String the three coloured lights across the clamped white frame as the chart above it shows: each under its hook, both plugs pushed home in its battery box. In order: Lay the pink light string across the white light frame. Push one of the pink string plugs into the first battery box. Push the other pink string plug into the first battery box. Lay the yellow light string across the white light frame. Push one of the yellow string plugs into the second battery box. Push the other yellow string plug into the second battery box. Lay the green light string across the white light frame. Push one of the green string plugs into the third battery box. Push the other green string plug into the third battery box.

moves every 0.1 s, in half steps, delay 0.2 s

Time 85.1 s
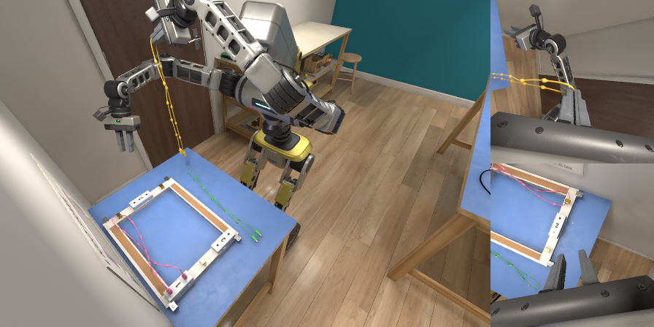C546 R383638403497591459400501509023e406594494 L429550426425553540473421554001e519565375

hold
hold
hold
hold
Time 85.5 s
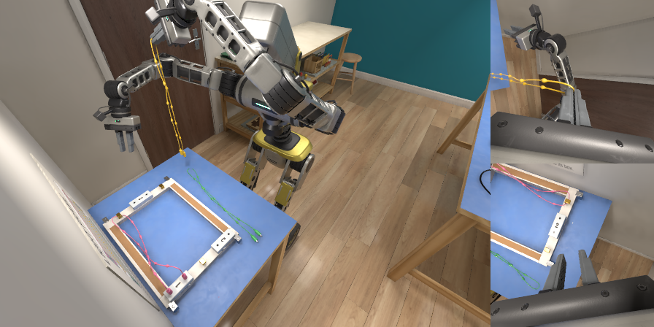C546 R383638403497591459400501509023e406594494 L429550426425553540473421554001e519565375

hold
hold
hold
hold
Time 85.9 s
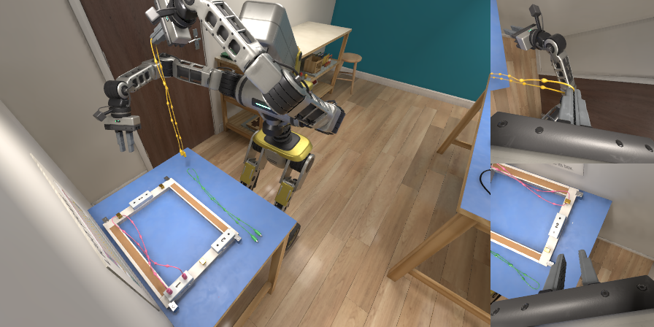C546 R383638403497591459400501509023e406594494 L429550426425553540473421554001e519565375

hold
hold
hold
hold
